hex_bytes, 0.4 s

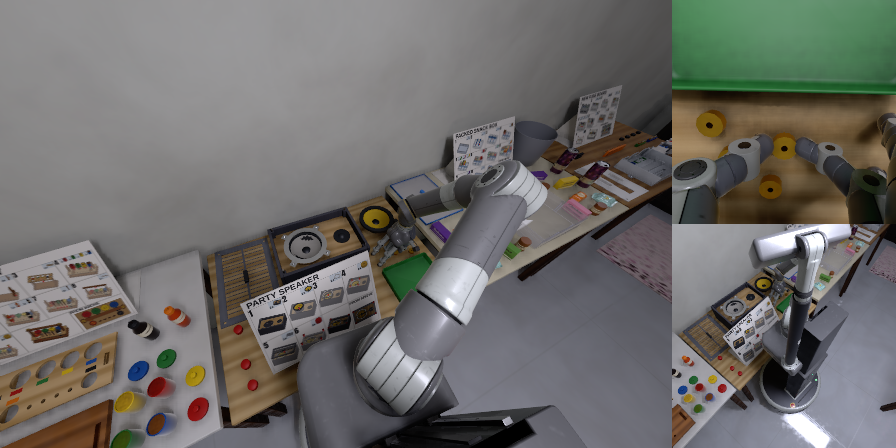R 271 914 605, 0 100 0, -93 0 -37, 19, tips 0 -22 175, 30 98 176, 0 20 178, -30 98 176. Base. Camera 940, 0 77 64, 100 0 0

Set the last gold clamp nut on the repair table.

7FE7FD78E800800800D678007578328008008008008EB84C800800800800800800
